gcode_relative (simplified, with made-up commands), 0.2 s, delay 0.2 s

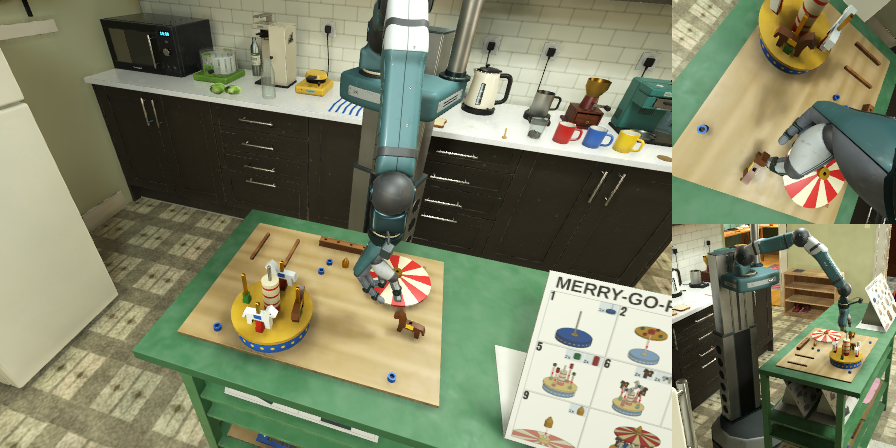R 545 335 995, -9 59 -80, 11 -79 -60, 14, tips 16 27 124, 15 68 126, 7 44 74. Base. Camera 1016 508 1543, -67 -44 -60, -58 81 5

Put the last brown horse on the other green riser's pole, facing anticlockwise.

G91 G1 X0.0 Y0.0 Z0.0 A0.0 B0.0 C0.0 S14.0
